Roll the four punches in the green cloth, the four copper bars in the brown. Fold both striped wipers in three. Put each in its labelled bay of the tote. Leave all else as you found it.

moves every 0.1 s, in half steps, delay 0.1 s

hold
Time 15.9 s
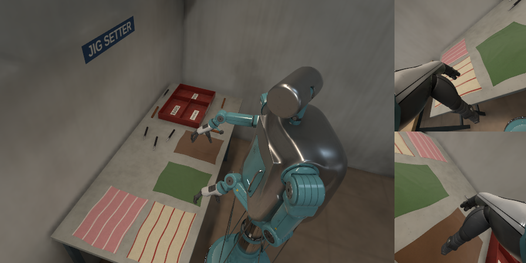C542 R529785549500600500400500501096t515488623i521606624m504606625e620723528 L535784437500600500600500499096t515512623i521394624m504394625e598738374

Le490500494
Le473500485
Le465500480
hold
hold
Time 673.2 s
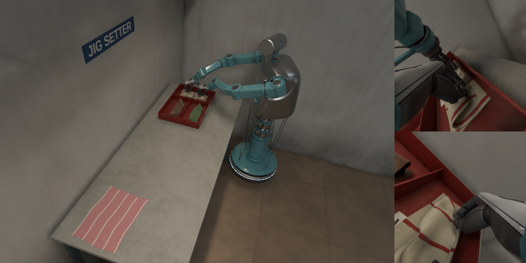C542 R505817743500600500405500531000t517544623i522555625m504552623e591748768 L534817732487599507588515456000t516459622i521446624m504445624e594756654

R500502500
R500502500 L500502500
hold
L500502500
R500502500
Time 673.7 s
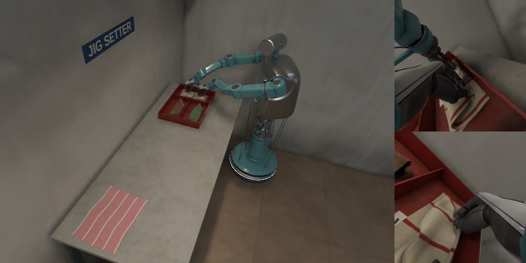C542 R505817743500600500405500531000t517544623i522555625m504552623e591748768 L534818732487599506588514455000t516459622i521446624m504445624e595755655

hold
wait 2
R499500502498500499500t501515493i498488495m500497499 L500500500501498498500t502485494i499511496m500505498
R496500502498498499500t500505498i498495498m500502501 L503500500500498497500t501494498i500504499m500501500
R493500502t499493501i499503500m500507502 L506500500t500506501i500495500m500494501
R493500502t499488502i499507501m500510502 L507500498500500497500t499510502i500492501m500493501
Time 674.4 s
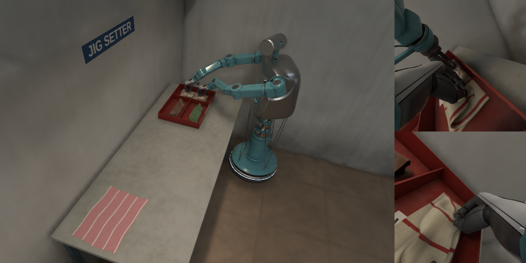C542 R504817744500600500405501530000t516543623i521556625m504553624e591748768 L534818732488599506589513456000t516459623i521445625m504444624e595755655

R493500502t499488502 L505500497498500496500t499511502i500492501m500493501
R493500502t499489501i500507500m500507500 L504500498t499512502i500493501m500494501
R495500503t500495500i500503500m500503500 L506500500498498499500t500511501i500495500
R495500503t500495500i500505500m500505500 L507500498500498497500t500512501i500495500m500496500
R493500502m500503500 L507502498498500496500t500510500
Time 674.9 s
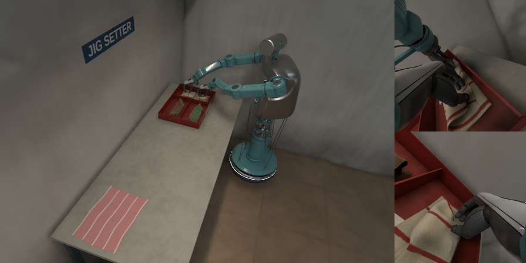C542 R503817744500600500405500530021t515529624i521564626m504564625e590748766 L536818731490599505590511457023t515472624i521435625m504435626e594755655

R493500502t500495500i500506500m500506500 L507502498t500511500i500496500m500495500
R495500503i500504500m500504500 L506502500498498499500t501509500i500496500
R493500505t500494500i500505500m500505500 L506502500498498499500t501509500i500495500m500495500
R493500502 L506502500498500496500t501508500i500495500m500495500
R493500502t500493500i500505500m500505500 L507502498t501508500i500496500m500495500
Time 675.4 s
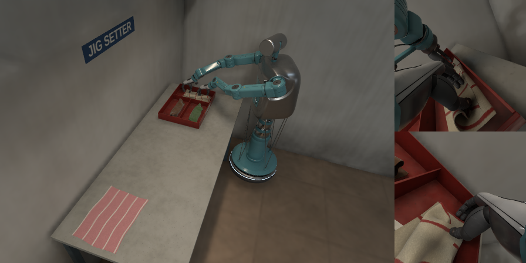C542 R501817745500600500405500530035t515522624i521572626m504572625e590748764 L538818731493600504590508457040t515483624i521428625m504428626e594755654

R493500502 L507502498498498499500t501508500i500495500m500494500
R495500503t500495500i500505500m500505500 L507502498498498499500
R495500503 L506500500500498497500t500506500i500495500m500495500
R495500503t500497500i500505500m500505500 L504500498500500497500
R493500502t501497500m500504500 L506502500500500497500t500506500i500495500m500495500
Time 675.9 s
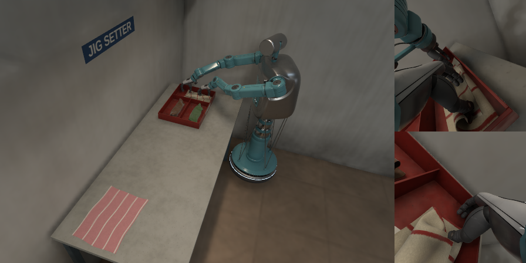C542 R499817746500600500405500530049t515514624i521578626m504578625e589748762 L539818731496600503591505458056t516491624i521421625m504420626e594755654

R494500500t501496500i500505500m500505500 L506500500497498497500t500504500
R496500502t500497500 L506500500t500502500m500498500
L501500498500500500500
Lt500498500i500501500m500501500
L500500500t500491500i500505500m500503499
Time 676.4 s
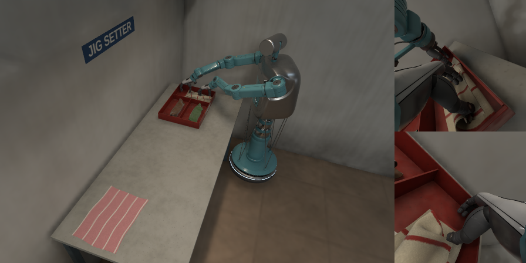C542 R498817746500600500405500530058t515510624i521583626m504583625e589748760 L540818730497600502591504459064t515495624i521417625m504417626e594755654

Lt500485500i500508499m500504499
Lt500485499i500509499m500505499
Lt500491500m500505500
Lm500505500
Li500502500m500504500
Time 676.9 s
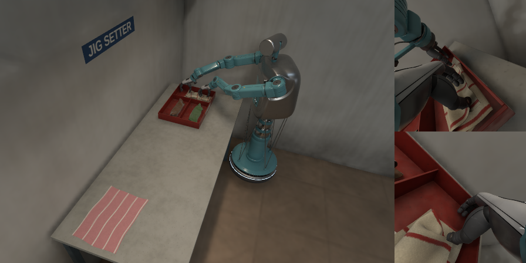C542 R498817746500600500405500530059t515510624i521583626m504583625e589748760 L540818730497600502591504459040t516479624i521427625m504423625e594755654

Lt500501500m500503500
Lm500503501
R500502500 Li500501501
R500502500500502500500 Lm500501500
R498504499
R498504499 Li500501500m500501500
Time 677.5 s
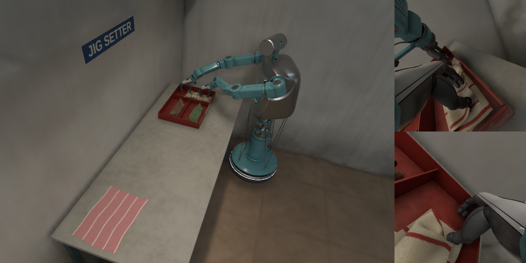C542 R498817746500600500405500530059t515510624i521583626m504583625e589749760 L540818730497600502591504459037t515480624i521429625m504428625e594755654

R500504500
R500504500
R500504500
hold
R500500500
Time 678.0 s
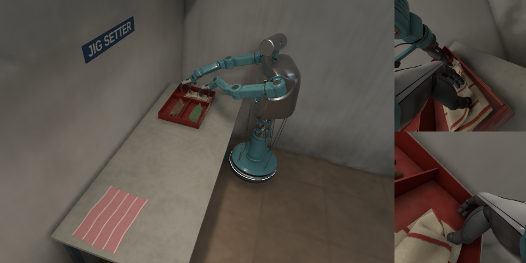C542 R498818746500600500405500531059t515510624i521583626m504583625e589749759 L540818730497600502591504459036t516480624i521429625m504429625e594755654

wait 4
Rt501501500
Rt501503500i500498500m500498500
R498500499502500501500t500506500i500497500 Lt500501500i500498500m500498500
R494500498503498503500t500502500i500499500 Lt500504500i500494500m500494500
R493500496502498504500t500503500i500498500m500499500 Lt500506500i500491500m500492500
R494502498502500504500t501513498i500491499m500495499 Lm500493500
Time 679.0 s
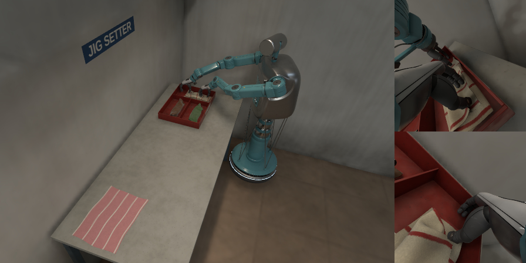C542 R498818746500600500405500530053t515513624i521581626m504582625e589749758 L540818730497600502591504459040t515481624i521427625m504426625e594755654

R494502498502500504500t500504500i500496500m500496500 L500498500t500504500
R494500498502500504500t500508499i500495499m500496499 L500496500
R494500498502500504500t500498500i500499500m500499500 L500492500
R494500498502500504500t500502500i500496500m500496500 L500490500
R494500498t500501501m500496501 L500484500
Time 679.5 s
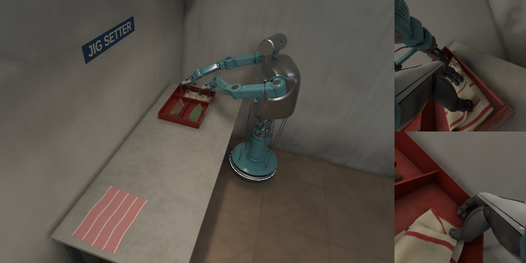C542 R496818745496600502405496530040t515521624i521575625m504577625e589749757 L540817730497600502591504458052t515487624i521420625m504420625e594755653

R494500498500500503500t500503500i500496500m500496500 L500480500
R493500496500500503500t500503500i500497500m500495500 L500476500
R494500498502500504500t500505499i500496499m500498499 L500474500
R494500498502500504500t500500501i500499500m500499500 L500472500
R494500500t500501500m500499500 L500472500
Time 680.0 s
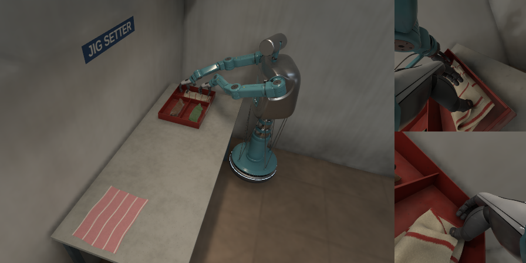C542 R495818744493600503405493530032t515523624i521569625m504571625e588750755 L540812730497600502591504458052t515487624i521420625m504420625e592753652

R494500500500500503500t501512497i500492498m500496499 L499482502
Rt502527492i499482495m500492498
Rt503532488i499478493m501490497
Rt502520492i500487496 L500500500
Rt499481506i501513504m500506503
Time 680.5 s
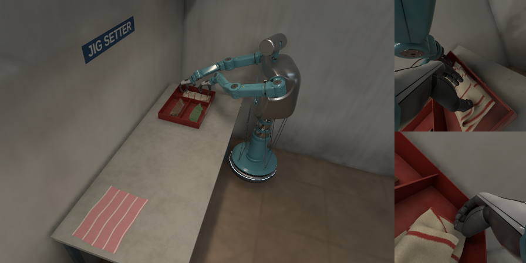C542 R494818745491600503405491530004t516541620i520556622m504564623e588750754 L540808731497600502591504459052t515487624i521420625m504420625e591752651

R501498498t499479507
R500496497 L497502497
R501488496t499491502i500506501m500504501 L497504495
R504480490t500495500i500504500m500503500 L494508492
R506478487500502503500 L491510489497498500500
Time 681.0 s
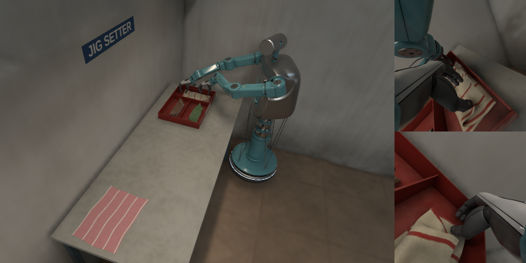C542 R494817744491600503405491530026t515526625i521568625m504568626e588749755 L540808730497600502591504459052t515487624i521420625m504420625e591752651

R507480485t500496500i500504500m500504500 L489512488
R510482482m500503500 L489512491
R513484479500500500500t500496500i500503500m500503500 L489514491
R513486476500500503500t500497500i500503500m500503500 L490514494501500498500
R513490476i500502500 L490514494500500497500
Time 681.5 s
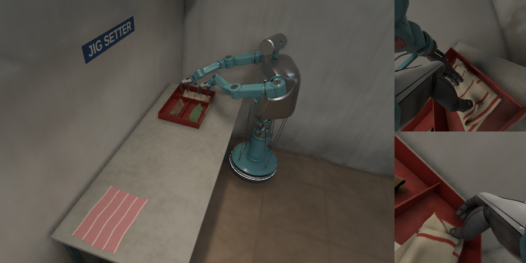C542 R496812739490599503405489531037t515521625i521573625m504573626e589747760 L537811727497600501591503459052t515487624i521420625m504420625e591753651

R511494478t500498500 L491510495
R509498484 L494506498
R505498491 L497504497
hold
hold
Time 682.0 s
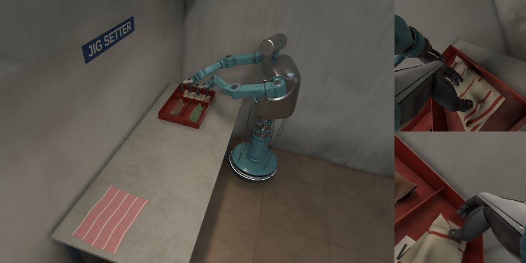C542 R498810735489599503406488531041t515519624i521575625m504575626e589747762 L536813726498600501591502459052t515487624i521420625m504420625e592753651

R500500500
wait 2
Rt513506500i500510500m500504501
Rt539525494i501528498m500521503
Rt551546479i504550486m500543499
Rt538561462i505554474m500559486
Rt503564455i504535479m500553476
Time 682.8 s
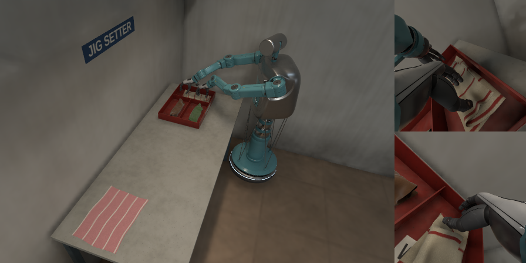C542 R498810735489599503406488531046t553540619i523604623m504598629e589747762 L536814726498600501591502459052t515487624i521420625m504420625e592753651

Rt486544468i502516487m500528483
Rt490518486i500505495
Rt497500501i497495505m500500499
Rt499486510i491466523m499467515
Rt489473514i490432527m500418505
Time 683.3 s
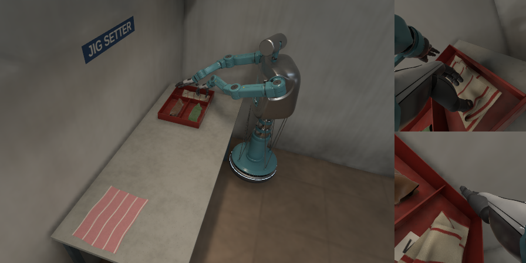C542 R498810735489599503406488531026t561601575i526639602m504645610e589747762 L535814726498600501591502459052t515487624i521420625m504420625e592753651

Rt477461509i494421516m502409470
Rt467457496i499446503m503439453
Rt475468494i502474497m502478465
Rt485483495i501493498
Rt493493497i500497499m500499493
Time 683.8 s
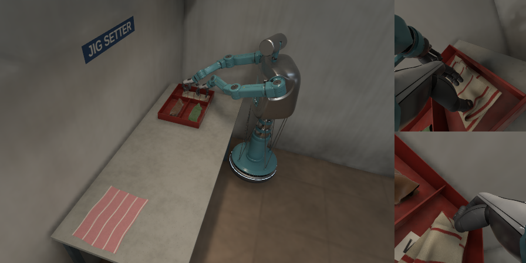C542 R499810735489599503406488531000t529551584i516555627m506545581e589747762 L536814726498600501591502459052t515487624i521420625m504420625e592753651

Ri500496499
R499504502502498501500 L499504502
R499508502t499499499i500498500 L496506502
R500512503 L495508503500498497500
R499512502 L495508503
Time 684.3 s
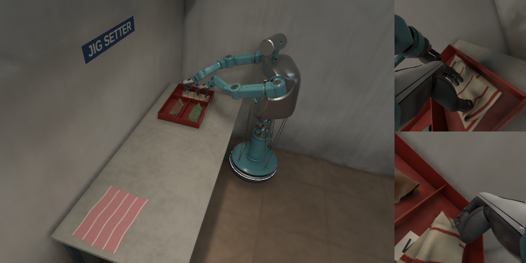C542 R498811735488599504405488530000t522544581i517548625m506544574e589747762 L535814726498600500591502459052t515487624i521420625m504420625e592753652

R499514502 L497508503500500500500
R500512500 L498506499
R500512500 L500506500
R500512500 L500506500
R500512500 L502508501
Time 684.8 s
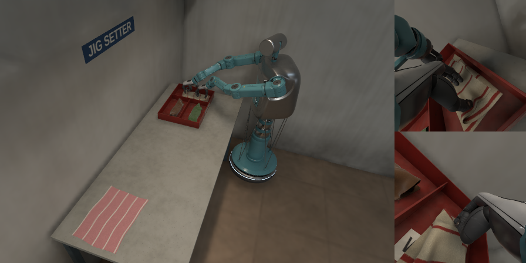C542 R498814735488599504405488530000t521544580i517548624m506544574e589749760 L534816727499600500592501460052t515487624i521420625m504420625e593754654

R500512500 L500506500
R500510500 L500506500
R500510500 L500506500
R500508500
R500506500 L500504500
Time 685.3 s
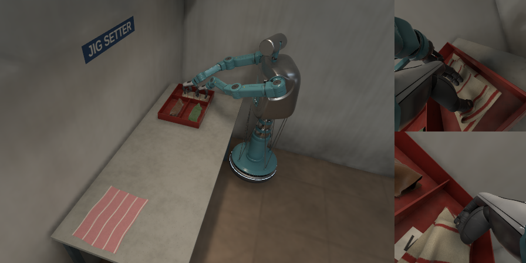C542 R498817735488599504405488530000t521544580i517548624m506544574e589751759 L534817727499600501592501460052t515487624i521420625m504420625e594754655

R500504500
hold
R500502500 L500502500
hold
Lt500500501
hold
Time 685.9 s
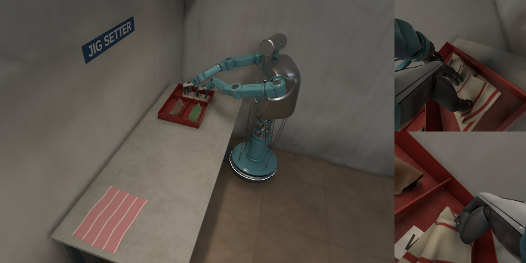C542 R498818735488599504405488530000t521544580i517548624m506544574e589751758 L534818727499600500592501460052t515487624i521420625m504420625e594754655

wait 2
R497502500
R495502503
R492502503
R489500506
R488500505
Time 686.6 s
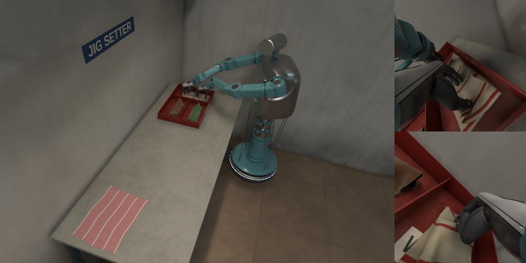C542 R497818736488599504405488530000t521544580i517548624m506544574e589751757 L534818727499600500592501460052t515487625i521420625m504420625e594754655

R486500507 Lt500500499
R488500508
R488500508
R486500507
R486500507
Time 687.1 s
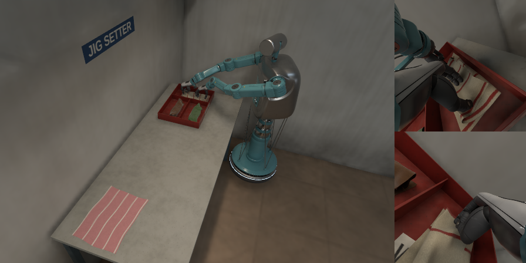C542 R494818738488599504405488530000t521544580i517547624m506544574e588751753 L535818727499600500592501460052t515487624i521420625m504419625e594754655

R488500505
hold
hold
Lt500500501
hold
hold
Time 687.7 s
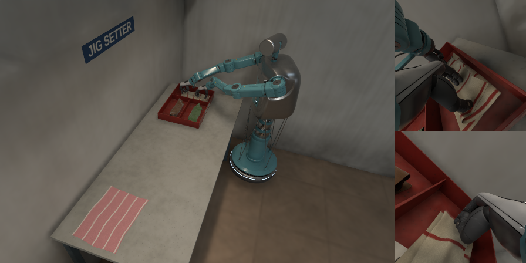C542 R492818739488599504405488530000t521544580i517547624m506544574e588751748 L534818727499600500592501460052t515487624i521420625m504419625e594754655

R500494500 L500496500
R500484500 L500486500
R499466502 L500468500502500504500t500501500
R500452500 L500452500t500500499m500501500e481480476
R500446497500502500500e495468533 L498446496502500504500e478476473
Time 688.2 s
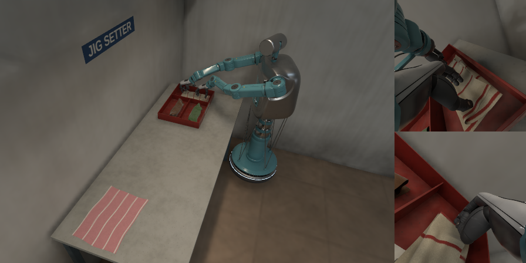C542 R492814739488599504405488530000t521544580i517548624m506544574e588749751 L535814727497600501592503460052t515487625i521420625m504419625e593754653

R502446494e495468527 L500446494502502504500t500499500i500501500e481478473
R504448490500500500500e497472524 L501448493503502505500e484482470
R503448487499500502500e499476520 L501450493503502505500
R502462489e498482511 L501462493502502504500
R501476493502500501500 L500476494
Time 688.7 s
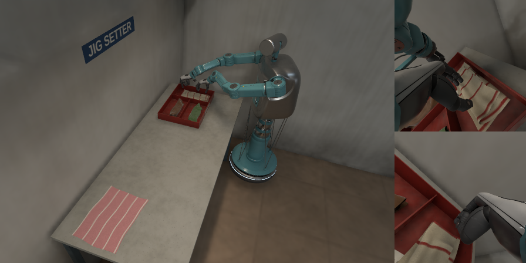C542 R492800736487599504406487531000t521544580i517548624m506544574e587742758 L534800725493600503591508459051t515486625i521421625m504420625e588748646

R501492496 L500488497
L500496500500500500500
L500500500
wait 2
Rt500501502i500503501m500500501
Rt499498517i499518504m500500511
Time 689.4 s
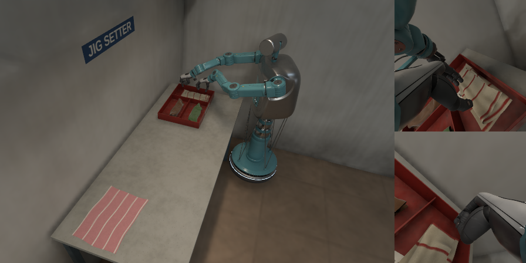C542 R492798736487599504406486530000t521544580i517548624m506544574e587741759 L534798725492600503591509458051t515486625i521421625m504420625e587747644

Rt497481538i500538504m499509532
Rt495458540i502548500m498538546
Rt495448524i504536497m498559537
Rt497463507i504522496m499552517
Rt499481498m500525501
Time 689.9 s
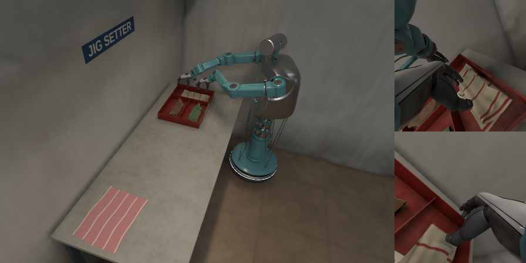C542 R492798736487599504406486530079t516500625i519599626m504589626e587741759 L534798725492600503591508458051t515486625i521421625m504420625e587747644

Rt500493498m500510499
hold
hold
R503496503498502499500t500503501i500499500m500497500 L502498501
R506492508t500508501i500498500m500497500 L504494501
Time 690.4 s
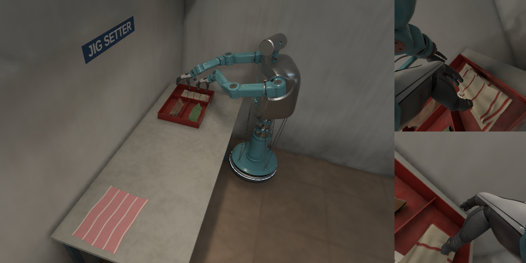C542 R493798736487599504406486530096t515488623i521603625m504606625e587741759 L534798725492600503591508458051t515486625i521421625m504420625e587747644

R511484515498504496500t500510501i500493500m500492500 L507486501500502497500
R517480520497506492500t500509500i500493499m500488500 L510480501
R520476523497508492500t500511500i500493499m500488500 L513476503
R520478523497508492500t500514500i501492499m500488500 L513478503498500499500e494478500
R515482516498506493500t500513500i501489500m500488500 L510482504498500496500
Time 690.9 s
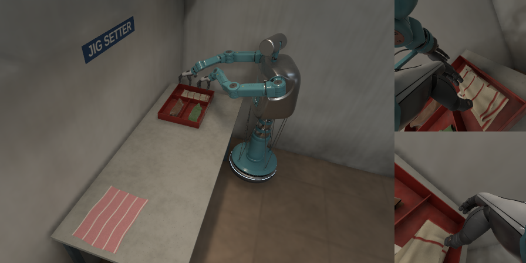C542 R497793740492600503407492536074t515503624i521592625m504592625e587738765 L537794725494600503590507458051t515486625i521421625m504420625e586746643

R509490511500504494500t500506500i500489500m500489500 L506490502
R505496504500502497500t500504500i500495500m500495500 L503496500
Rm500499500
Rt501514499i500492499m500496499
Rt500501500i500498500m500499500
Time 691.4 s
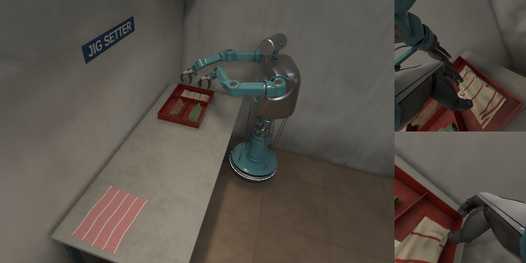C542 R498791742495600502408495538052t515514624i521581625m504581625e588737767 L538792725495600503590505458051t515486625i521421625m504420625e586743644

Rt500510499i500492499m500495499
Rt499495500i500503500m500501500 B500501500
B501504500
Rm500502501 B503508500
R498500499 B505512500
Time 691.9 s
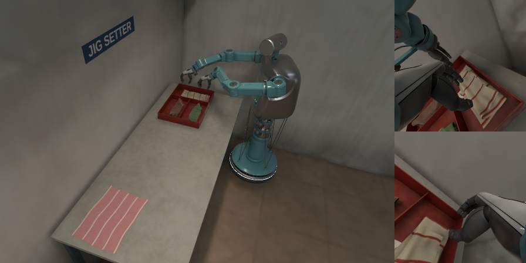C542 R498791741495600502408495538047t515516624i521578625m504579625e588737766 L538792725495600503590505458051t515486625i521421625m504420625e586743643

L498500499 B506517501
B508521501
B509525500
B510529500
B512533501
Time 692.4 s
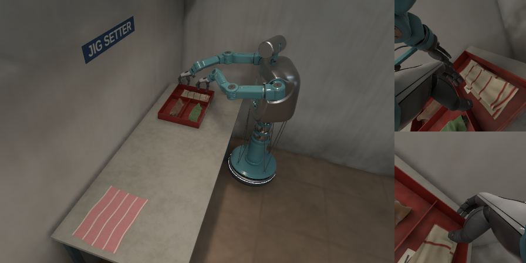C542 R494791730495600502408495538049t515515624i521579625m504579625e584737756 L533792713495600503591505458051t515486625i521421625m504420625e582743633

B513536501
B514539501
B516543501
B517547501
B518550501
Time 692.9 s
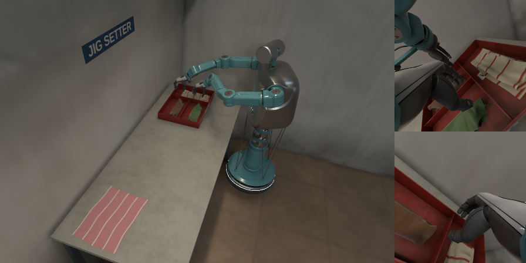C542 R485791708495600502407495537049t515515624i521579625m504579625e576737736 L525792692495600503591505458051t515486625i521421625m504420625e574743612

B519553501
B520555501
B521557501
B522560501
B523563501
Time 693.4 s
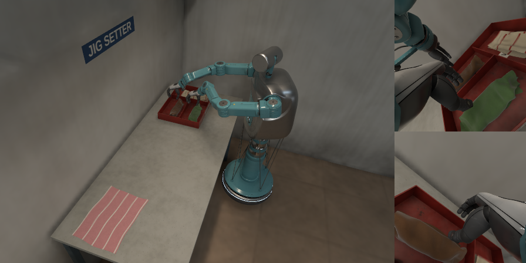C542 R473791677495600502407495537049t515515624i521579625m504579625e564737706 L513792661495600503591505459051t515486625i521421625m504420625e563743583

B523564501
B523565501
B524567501
B525569501
B525569502
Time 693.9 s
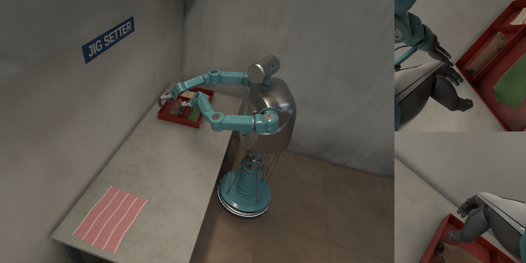C542 R460791641495600502407495537049t515515624i521579625m504579625e551737670 L500792625495600503591505459051t515486625i521421625m504420625e550743547

B525570502
B525570501
B526570501
B526570502
B525570502
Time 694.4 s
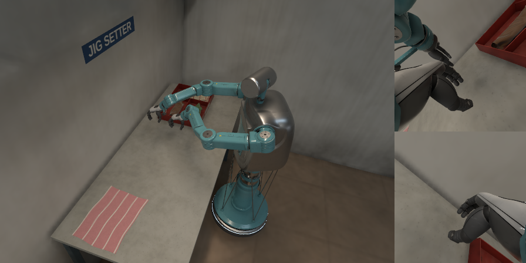C542 R445791601495600502407495536049t515515624i521579625m504579625e536737631 L485792585495600503591505459051t515486625i521421625m504420625e536743508

B524569501
B524568501
B524566501
B524565501
B523564501
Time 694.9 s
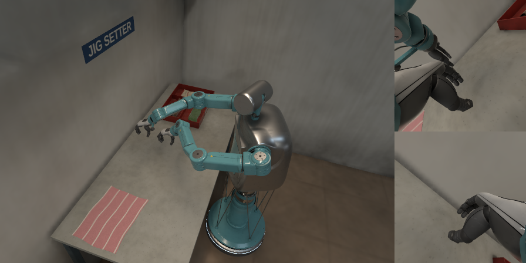C542 R431791563495600502407495536049t515515624i521579625m504579625e522737593 L471792547495600503591505460051t515486625i521421625m504420625e522743470

B523562501
B522560502
B521557502
B519554501
B518552501
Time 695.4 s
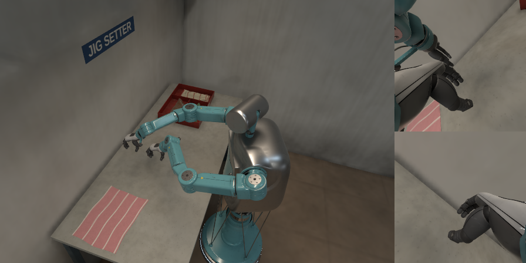C542 R419791528495600502407495535049t515515624i521579625m504579625e509737559 L459792513495600503592505460051t515486625i521421625m504420625e510743436

B518549501
B517546501
B516542500
B514539500
B513536501
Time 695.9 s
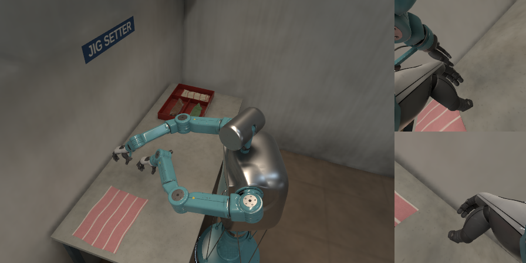C542 R410791502495600502406495535049t515515624i521579625m504579625e499737532 L450792487495600503592505461051t515486625i521421625m504420625e501743409

B511532501
B510528501
B509523500
B507519500
B505516500
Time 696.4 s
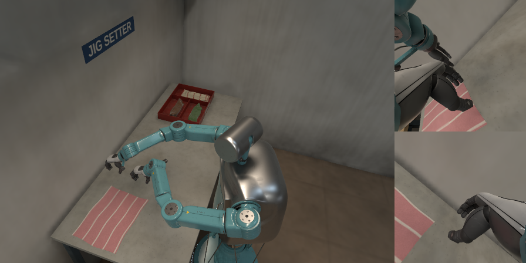C542 R404791486495600502406495535049t515515624i521579625m504579625e493737515 L444792471495600503592505461051t515486625i521421625m504420625e495743392

B504512501
B503507500
hold
hold
hold
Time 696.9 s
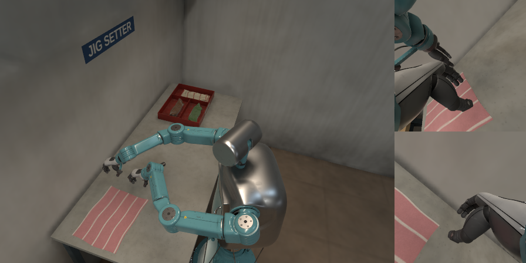C542 R403791482495600502406495535049t515515624i521579625m504579625e491737510 L443792467495600503592505461051t515486625i521421625m504420625e493743387

hold
hold
hold
hold
R501506496 L500506497500498500500
R501512490 L499512492498496499500t500499500
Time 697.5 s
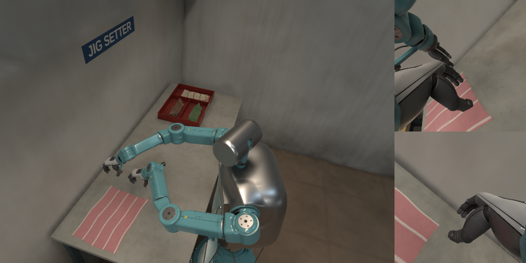C542 R403791482495600502406495535049t515515624i521579625m504579625e491737510 L443792467495600503592505461051t515486625i521421625m504420625e493743387

R502524483500502497500 L499524483498494499500m500501500
R501534477i500499501 L500534479500492497500
R503542476500502497500 L500540479500490497500
R503544479500502497500t500501501i500500501 L499542480497490497500
R502544483498502499500t500500501i500499500m500499500 L499544483497494497500i500501500
